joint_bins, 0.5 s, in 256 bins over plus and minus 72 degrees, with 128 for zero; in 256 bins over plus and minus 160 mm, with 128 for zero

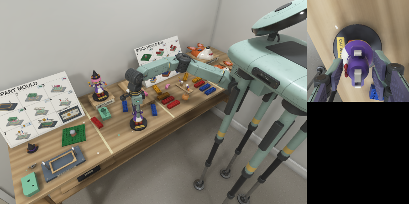R joints -44 103 -85 70 -79 99 31, 335 603 108, 1 0 -100, 100 -9 1, 43. Torso joints 610. Base. Camera -371 784 840, 69 -27 -67, -37 -93 -1

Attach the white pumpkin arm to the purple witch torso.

132 134 132 130 133 133 130 92 128 128 128 128
